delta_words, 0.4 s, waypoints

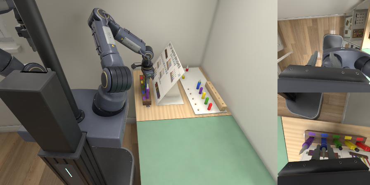R 41 685 859, -1 100 0, -27 0 96, 21. L -524 384 778, 0 100 0, 100 0 -9, 40. Base. Camera 806, -1 67 74, 100 2 0

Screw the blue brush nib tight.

R down 4 tipaway 0 open 13 L right 1 tipaway 0 B500500500
